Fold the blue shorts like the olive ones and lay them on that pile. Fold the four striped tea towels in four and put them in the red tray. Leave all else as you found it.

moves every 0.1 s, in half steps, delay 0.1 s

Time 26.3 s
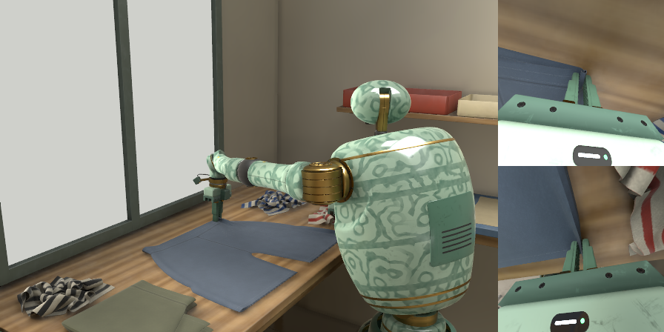C514 R578670675497600496558505581009e635631720 L471668713497600496557505582009e503606650

hold
hold
L502510500500500500495
hold
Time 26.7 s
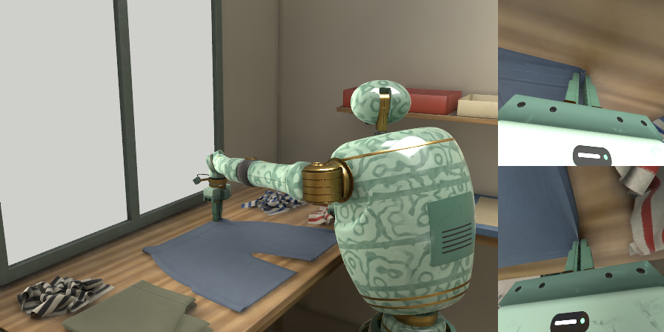C514 R578670675497600496558505581003e635631720 L471668713497600496557505582009e503606650

hold
hold
R496482496 L500496498502500498500
R494464490502500500500 L498484496
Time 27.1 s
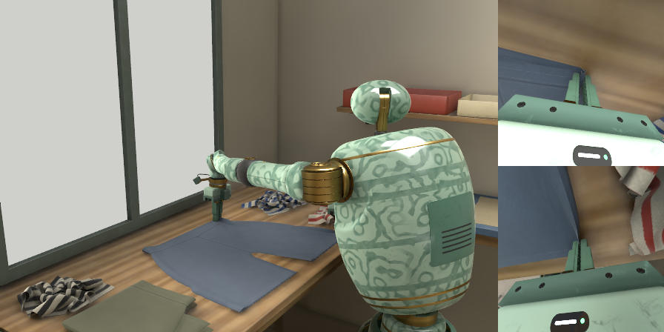C514 R578669675497600496558505581003e635631720 L472668713496600496557505582009e502606649

R492452486502500498500 L496474492502500496500
R494452486502500498500e464452507 L498466492502500498500
R492452486502500498500e466454503 L496464492504500498500
R492452486502500498500e468452503 L496468490
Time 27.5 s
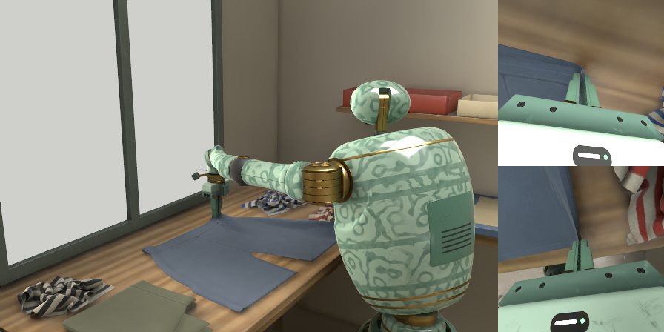C514 R576660672498600498558503582003e629621722 L471662712498600498558503582008e497604646

R492452486502500498500e468448501 L494466490502500498500
R494452486502500498500e470448501 L496468492502500498500
R494452486502498498500e472448499 L496468492
R494456488502500498500e476454497 L496470492502500498500
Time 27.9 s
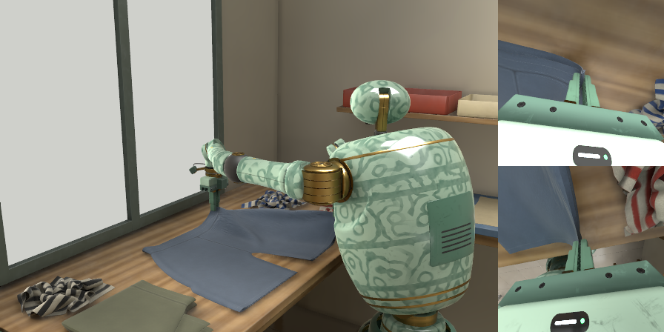C514 R574650670499600499558501582003e622611723 L470656710500600499558501582008e493600642

R496472492e486470496 L498478496
hold
hold
hold
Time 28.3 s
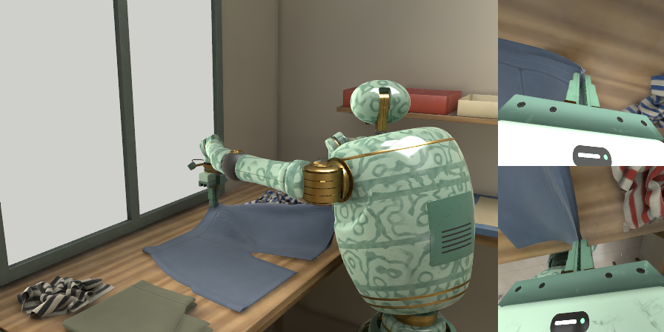C514 R573645668500600500558500582003e619604722 L469652709501600500558500582008e491598640

hold
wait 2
R485480481 L496492492504500506500
R473460461500500498500 L492484486508500512500
R466450451498500496500 L489480482508500512500
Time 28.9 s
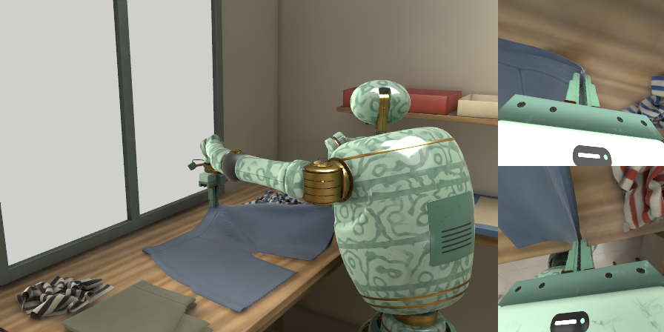C514 R572644667500600500558500582003e617603722 L469652709499600501558500582008e490598639

R466452453e447458468 L491480484508500512500
R466452455498500498500e449462466 L494480486508500512500e473482461
R466452453498500496500 L491480482508500512500
R466452453 L491480482508500512500
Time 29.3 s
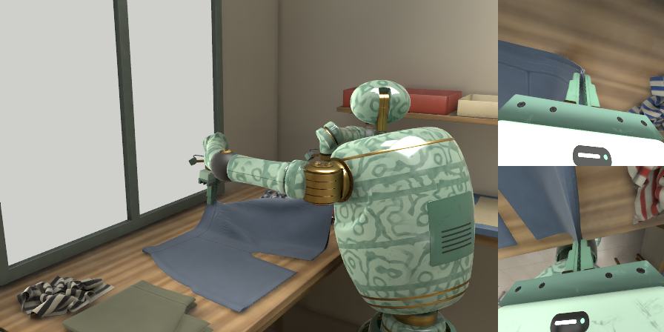C514 R565633657502600499558500582003e605592715 L467648706490599507558500582008e483595630

R466454453498500498500 L493482484508500512500
R468454453496500498500 L491480484508500512500
R466452453e464464455 L491480484508500512500
R466452453498500498500e466466453 L491480484508500512500
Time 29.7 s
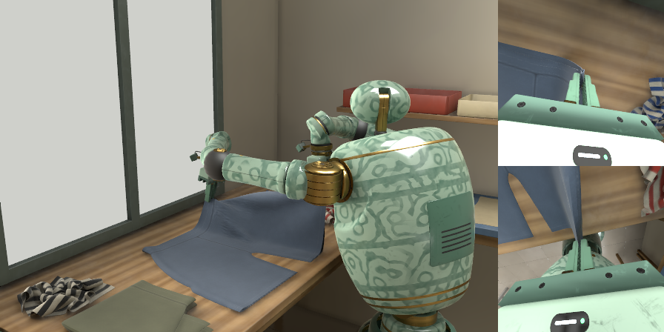C514 R557623648505600497558500582003e597582706 L465644703481597514558500582008e479593622

R468456455498500496500e470466453 L493482484508500512500
R481472471e483478471 L496488490
hold
L500498502500500502500
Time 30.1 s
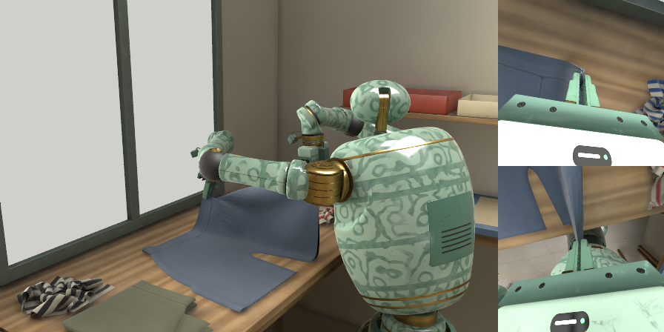C514 R551615639507600496558499582003e591575697 L463641700474595519558499582008e476591617

L500498500
hold
hold
hold
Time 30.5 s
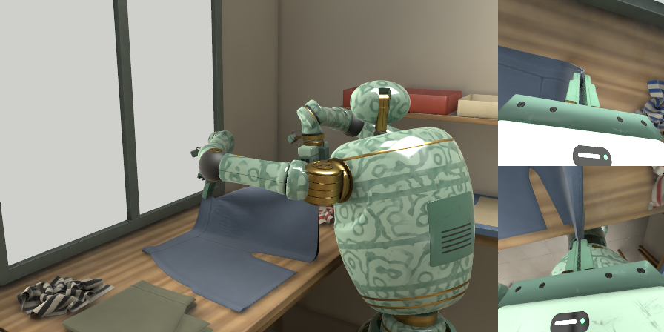C514 R551615639507600495558500582003e591576697 L463641700473595519558500582008e476591617

L502498500
R502498500
hold
hold
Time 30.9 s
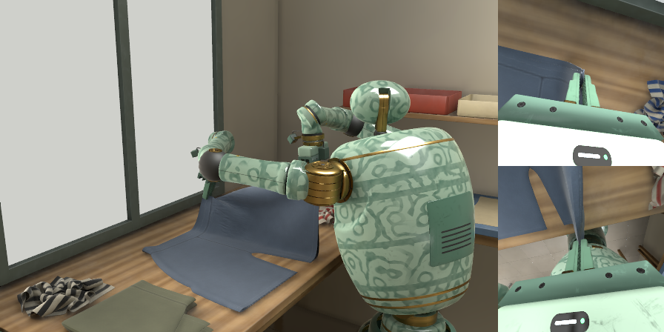C514 R551615639507600495558500582003e591576697 L463641700473595519558500582008e476591617

hold
R502500500
L502498502 B500501500
R504500504 L506498504 B499502501
